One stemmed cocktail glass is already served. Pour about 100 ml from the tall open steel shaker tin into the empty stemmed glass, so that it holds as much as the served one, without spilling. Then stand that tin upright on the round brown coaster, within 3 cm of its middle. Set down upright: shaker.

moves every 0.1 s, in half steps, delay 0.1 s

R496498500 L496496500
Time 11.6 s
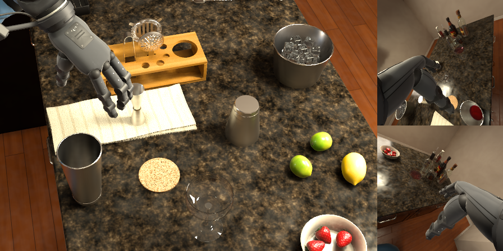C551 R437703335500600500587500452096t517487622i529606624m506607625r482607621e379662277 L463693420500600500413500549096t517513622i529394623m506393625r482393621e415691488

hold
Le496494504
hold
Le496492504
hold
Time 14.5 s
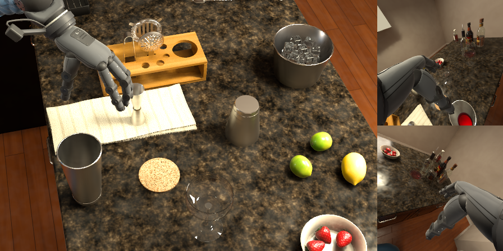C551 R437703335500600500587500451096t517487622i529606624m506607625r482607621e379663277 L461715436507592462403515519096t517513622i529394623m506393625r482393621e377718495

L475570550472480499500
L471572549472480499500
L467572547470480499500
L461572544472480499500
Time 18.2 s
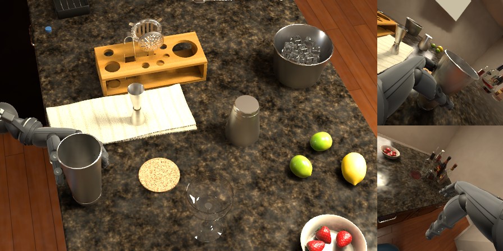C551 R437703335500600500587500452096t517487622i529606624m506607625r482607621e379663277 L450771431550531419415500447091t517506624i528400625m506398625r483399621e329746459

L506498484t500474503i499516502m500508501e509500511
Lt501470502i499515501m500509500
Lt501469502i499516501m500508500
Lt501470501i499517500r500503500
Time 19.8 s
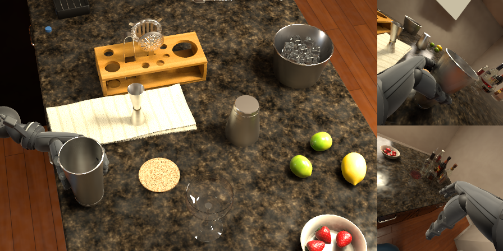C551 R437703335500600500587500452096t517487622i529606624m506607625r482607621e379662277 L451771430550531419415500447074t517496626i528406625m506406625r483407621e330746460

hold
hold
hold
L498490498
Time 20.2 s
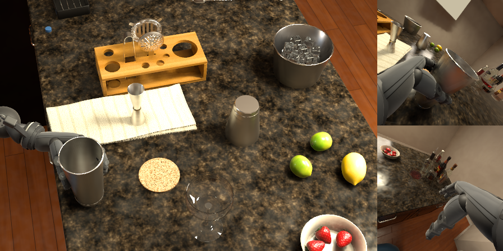C551 R437703335500600500587500451096t517487622i529606624m506607625r482607621e379662277 L451771429550531419415500447074t517496626i528406625m506406625r483407621e330746460

L500482498
L510470501504500498500i499517501m500507500r500505500
L522464504510500497500
L541462512518498498500
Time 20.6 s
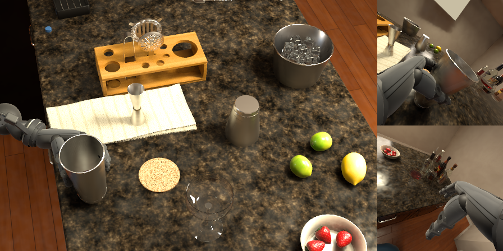C551 R437703335500600500587500451096t517487622i529606624m506607625r482607621e379662277 L454767430550534420415503447074t514496626i528406625m506406625r483407621e332747460

L561464518524496496500t504478501i499517501m500508500r500504501e557540488
L576468524530496497500e579530514
L584472526534496497500e591526517
L588472527537496496500
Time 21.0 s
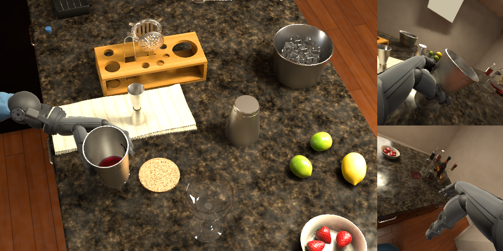C551 R437703335500600500587500451096t517487622i529606624m506607625r482607621e379662277 L473761436553551433417517447074t516496626i528406625m506406625r483408621e348754460

L586474520539496496500
L585474512539496496500
L586474504537496496500
L587474496536496498500
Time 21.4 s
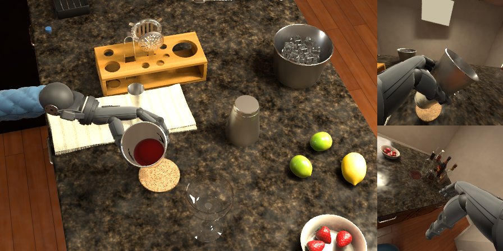C551 R437703335500600500587500452096t517487622i529606624m506607625r482607621e379662277 L490757439556565448418531451074t517497626i528406625m506406625r483408622e369758460

L585474490538498498500
L586474486538498498500
L584476484536496498500
L574478483532498497500
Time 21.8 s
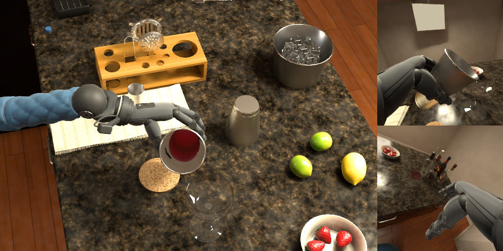C551 R437703335500600500587500452096t517487622i529606624m506607625r482607621e379662277 L510753438557576469420544460074t517497626i528406625m506406625r483408622e391757457

L564480484528498497500
L543486490522498498500
L525488492514500497500
L509492495
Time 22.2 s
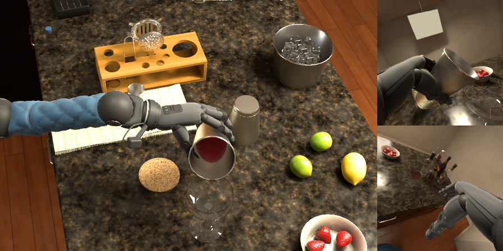C551 R437703335500600500587500452096t517487622i529606624m506607625r482607621e379662277 L521751437558579482421551466074t517497626i528406625m506407625r483408622e402754454

hold
L496496498502500500500
hold
Li500517501m499506500r499503500
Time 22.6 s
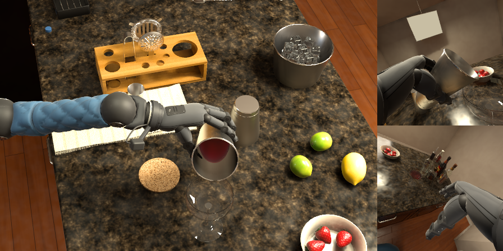C551 R437703335500600500587500451096t517487622i529606624m506607625r482607621e379662277 L522751437558579483421551467074t517497626i528406625m506407625r483408622e403754453

Li500517501r499503500
Li500517501r499503500
L490490501504500500500i500517501m499507500r499502500
L482480504512498501500i500517501m499507500r499502500
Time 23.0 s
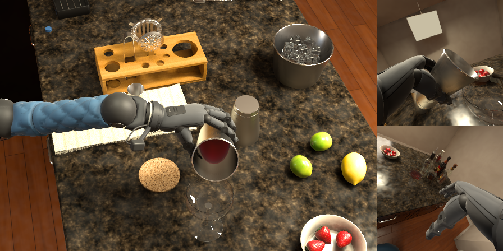C551 R437703335500600500587500451096t517487622i529606624m506607625r482607621e379662277 L521751437558580484421551468074t517497626i528406625m506406625r483408622e403754454

L480476504522496500500i500517501r499502500
L486480497526498501500i500517501r499502500
L495486493526500501500i500517501r499502500
L499486494522500498500i500517501m499506500r499501500
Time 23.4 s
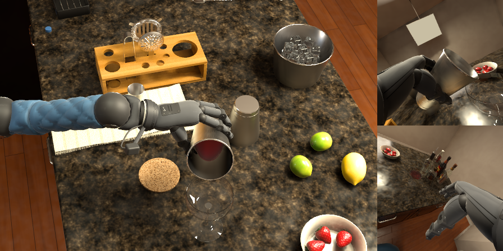C551 R437703335500600500587500452096t517487622i529606624m506607625r482607621e379662277 L519748437558582499421556476074t517497626i528406625m506407626r483408621e403753455

L497486494518500500500i500517501m499506500r499501500
L494484495516500500500i500517501r499501500
L494484495512500499500t501478501i500517501m499507500r499502500e509492507
L496486496510500499500i500517501m499507500r499502500
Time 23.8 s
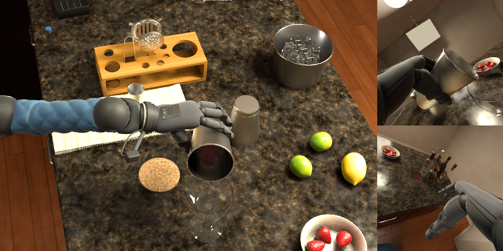C551 R437703335500600500587500452096t517487622i529606624m506607625r482607621e379662277 L519746437558581508421559482074t517497626i528406625m506407626r483408621e405752455

L496488498508500499500i500517501r499501500
L496492498506500501500i500517501r499501500
L496490498504500500500i500517501r499500500
L496490498504500498500i500517501r499501500
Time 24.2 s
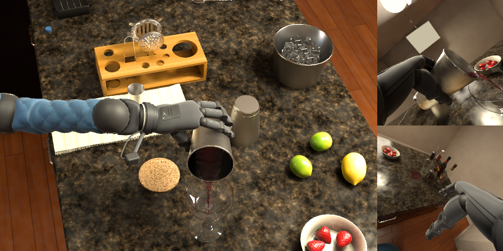C551 R437703335500600500587500452096t517487622i529606624m506607625r482607621e379662277 L519745437558581512421559485074t517497626i528406626m506407626r483408621e406752456

L496492498504500498500i500517501r499501500
L496494498t500478501i500517501r499501500
Li500517501r499501500
Li500517501r499501500
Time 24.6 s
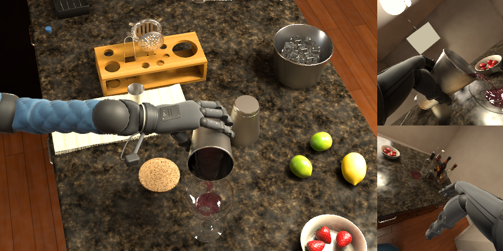C551 R437703335500600500587500452096t517487622i529606624m506607625r482607621e379662277 L519744436558580514421560486074t516497626i528407626m506407626r483408621e406752456

Li500517501r499501500
Lt502478501i500517501m499506500r499501500
Li500517501m499506500r499501500
Li500517501m499506500r499501500
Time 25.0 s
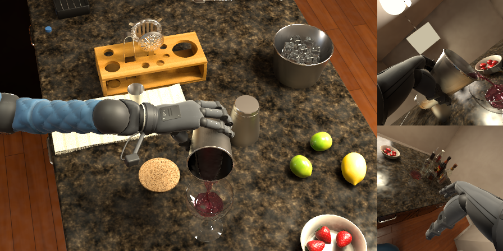C551 R437703335500600500587500451096t517487622i529606624m506607625r482607621e379662277 L519744436558580514421560486074t516497626i528407626m506407626r483408621e406752456

Li500517501m499506500r499501500
Li500517501m499506500r499501500
Li500517501m499506500r499501500
Li500517501m499506500r499501500
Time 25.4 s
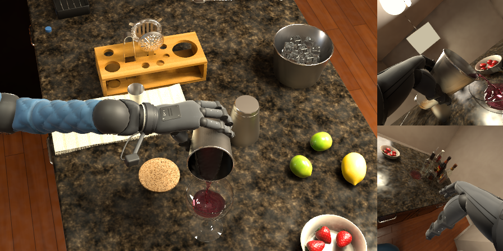C551 R437703335500600500587500451096t517487622i529606624m506607625r482607621e379662277 L519744436558580514421560486074t516497626i528407626m506407626r483408621e406752456

Li500517501m499506500r499501500
Li500517501m499506500r499501500
Lt502479501i500517501m499506500r499501500
Li500517501m499506500r498501500
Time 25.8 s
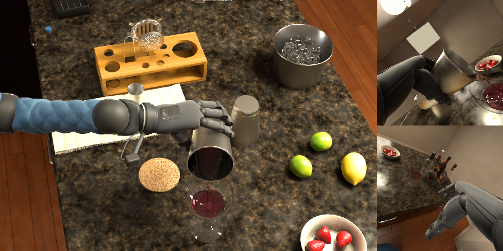C551 R437703335500600500587500452096t517487622i529606624m506607625r482607621e379662277 L519744436558580514421560486074t516497626i528407626m506407626r483408621e406752456

Li500517501m499506500r498501500
Li500517501m499506500r498501500
Li500517501m499506500r498501500
L496492498502500500500i501517501m499506500r498500500
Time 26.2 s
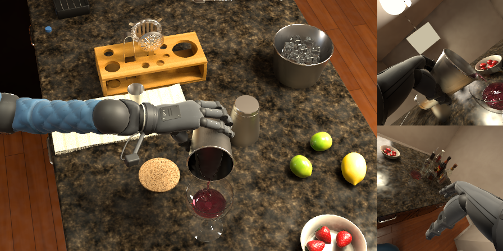C551 R437703335500600500587500452096t517487622i529606624m506607625r482607621e379662277 L519744436558580514421560486074t517497626i528407626m506407626r483408621e406752456

L496492498504500500500i501517501m499506500r498500500
L496490498504500498500i501517501m499506500r498501500
L496492498504500498500i501517501m499506500
L494492497506500501500i501517501m499506500
